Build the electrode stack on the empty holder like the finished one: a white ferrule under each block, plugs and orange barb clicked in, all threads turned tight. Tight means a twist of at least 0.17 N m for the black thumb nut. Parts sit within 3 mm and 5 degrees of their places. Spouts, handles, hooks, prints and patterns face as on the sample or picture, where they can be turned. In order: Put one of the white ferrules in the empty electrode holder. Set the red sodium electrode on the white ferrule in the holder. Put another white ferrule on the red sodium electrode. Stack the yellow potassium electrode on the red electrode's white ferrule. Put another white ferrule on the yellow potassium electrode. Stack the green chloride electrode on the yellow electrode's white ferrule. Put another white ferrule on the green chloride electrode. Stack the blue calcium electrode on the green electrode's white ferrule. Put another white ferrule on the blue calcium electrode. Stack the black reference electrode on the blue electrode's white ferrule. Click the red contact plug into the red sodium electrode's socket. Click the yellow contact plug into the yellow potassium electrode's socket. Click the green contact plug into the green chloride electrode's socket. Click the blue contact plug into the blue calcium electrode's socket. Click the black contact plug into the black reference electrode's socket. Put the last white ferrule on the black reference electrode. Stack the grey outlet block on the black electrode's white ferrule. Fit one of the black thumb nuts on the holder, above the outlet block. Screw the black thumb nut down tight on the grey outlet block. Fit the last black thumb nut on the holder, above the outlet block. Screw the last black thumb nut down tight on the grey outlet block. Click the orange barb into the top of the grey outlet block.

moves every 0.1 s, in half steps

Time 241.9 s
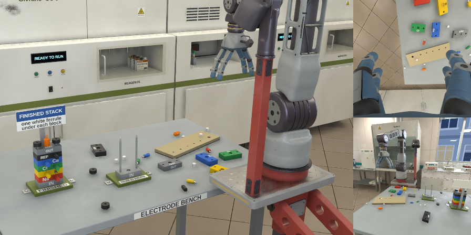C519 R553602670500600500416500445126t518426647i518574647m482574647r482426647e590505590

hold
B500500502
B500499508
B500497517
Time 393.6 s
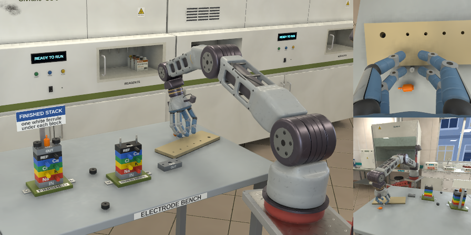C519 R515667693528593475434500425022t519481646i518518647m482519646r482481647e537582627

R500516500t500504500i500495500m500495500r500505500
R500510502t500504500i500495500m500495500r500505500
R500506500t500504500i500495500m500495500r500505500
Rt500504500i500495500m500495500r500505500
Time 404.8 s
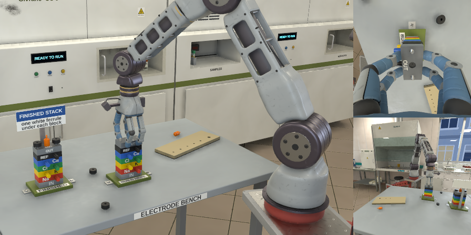C519 R466642604500600500445500583034t519476646i518526646m482525646r482475646e531523566

hold
R500502500500502500500t500515496i500479494m500480494r500519494
Rt500505499i500492499m500493499r500507499
Rt500499500i500500501m500500501r500500501
Ri500501500m500501500r500499500
R500502500
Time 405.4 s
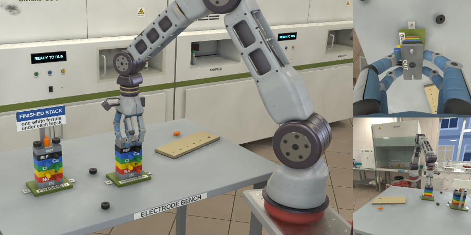C519 R466642604500600500446500584038t519474647i518528647m482528647r482473646e531523566

Rt500500499i500501499m500500499r500500499
Rt500497500i500502500m500502500r500498500
R500498500t500494500i500505500m500505500r500495500
R500490500i500504500m500505500r500495500
R498476498i500502500m500503500
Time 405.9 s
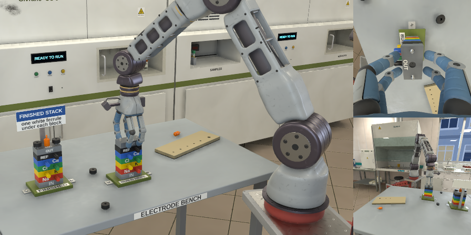C519 R466641604500600500446500584047t519469646i518532647m482531646r482470646e531523566

R497460488500498500500
R491448475500490500500
R483456451500462500500
R474476428500430500500
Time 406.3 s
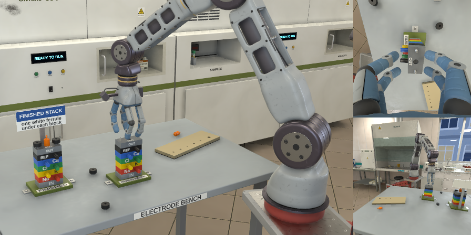C519 R465632599500600500436500577048t519468646i518532647m482532646r482468646e535520561

R469502414500410500500
R467522412500400500500
R467538412500398498500
R469544414500398500500
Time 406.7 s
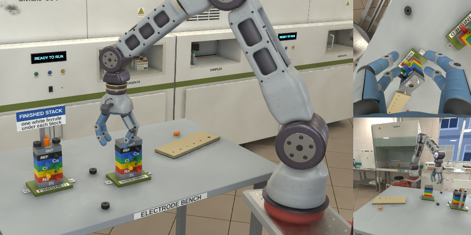C519 R458635581500600500402500518048t519468646i518532647m482532646r482468646e531520554

R471552418500398500500
R474558424500398500500
R476570432500400500500
R479578441500408502500
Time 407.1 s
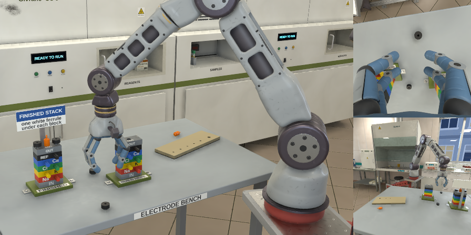C519 R453647565500600501415501447048t519468646i518532647m482532646r482468646e522524549

R485582457500440502500
R490576471500474500500
R495558488
R498536496
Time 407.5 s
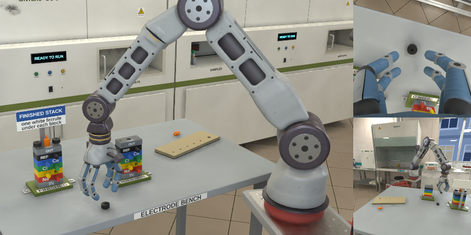C519 R450663558500600501433501426048t519468646i518532647m482532646r482468646e513532547

R500516500
hold
hold
hold
R500512502498500500500t500503500i500497500m500497500r500503500
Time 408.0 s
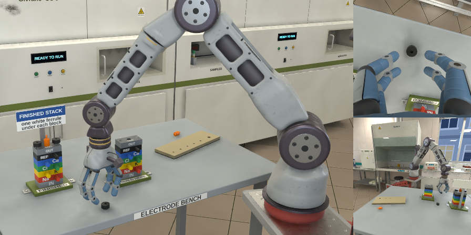C519 R450665558500600501433501426048t519468646i518532647m482532646r482468646e512532547

R500524504t500507500i500493500m500493500r500506500
R500530502t500509500i500490500m500490500r500509500
R500522500t500510500i500489500m500489500r500511500
R500516500t500511500i500488500m500489500r500511500
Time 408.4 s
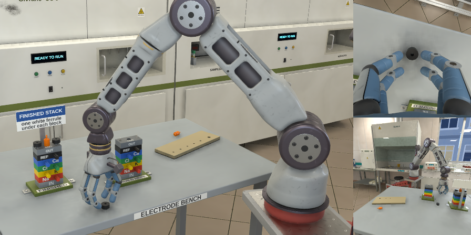C519 R450670558500600500433500426030t519477646i518523647m482523646r482476646e509535548

R502510500t500502500i500498500m500499500r500501500
R500506500t500505498i500492497m500493498r500506498
Rt500510496i500484494m500486495r500514495
Rt500516494i500477490m500478491r500522491
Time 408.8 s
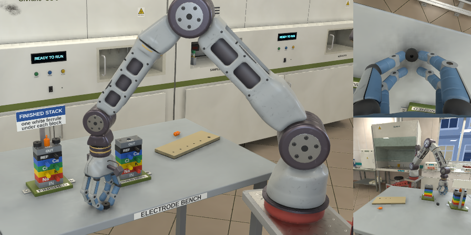C519 R450671558500600500433500426019t519482646i518517646m482514645r482486644e508536548

Ri500479491r500516493
Rt500516494i500478491r500510496
hold
Rm500491496
R500498500
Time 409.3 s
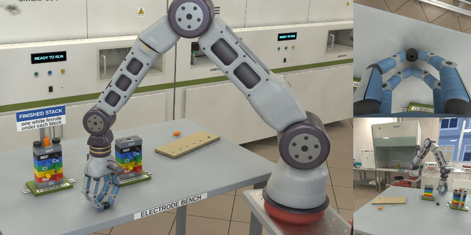C519 R450671558500600500433500426018t519483646i518517646m482506642r482494642e508536548

R500492500
R502482504500496500500
R505464520500480500500
R508446537500460500500
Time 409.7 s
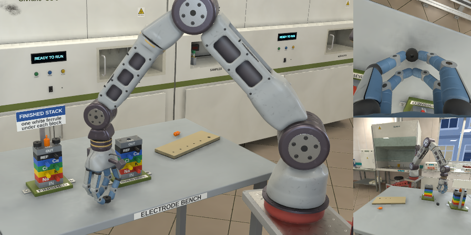C519 R451666561500600500440500420018t519483646i518517646m482506642r482494642e511534549

R509430553500434500500
R512424565500412500500
R512422571500400500500
R514422571500396500500
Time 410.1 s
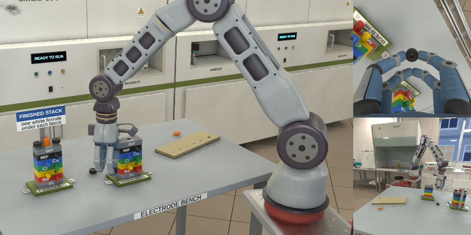C519 R453650574500600499500499400018t519483646i518517646m482506642r482494642e520527553

R514422571500396500500
R514420573502396500500
R514424575502400500500
R514432573502410500500
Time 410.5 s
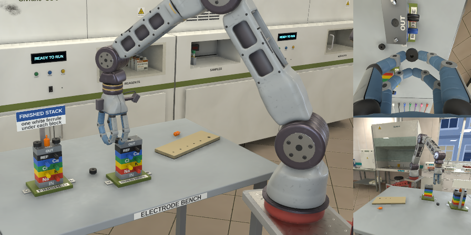C519 R456634590500600500566500425018t519483646i518517646m482506642r482494642e528522558

R511460559500442498500
R508488539500474498500
R503510520
R502512508
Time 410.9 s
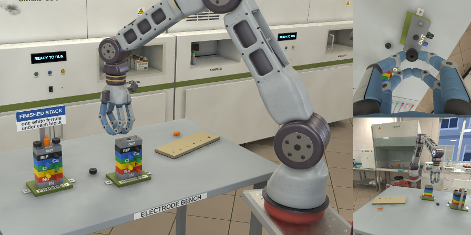C519 R457631597501600499579499439018t519483646i518517646m482506642r482494642e530522561

R500510500
hold
hold
hold
R498508500502500502500
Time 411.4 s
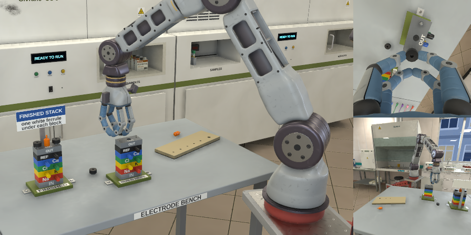C519 R457632597500600500579500439018t519483646i518517646m482506642r482494642e530523561

R498514498504500504500
R498516498
R500514498
R500512500
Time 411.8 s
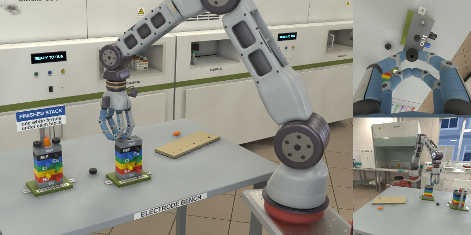C519 R457636597499600501579502439018t519483646i518517646m482506642r482494642e529523561

R500510502500508500500
R496506508500550500500
R489502513500596500500
R491502517500620500500
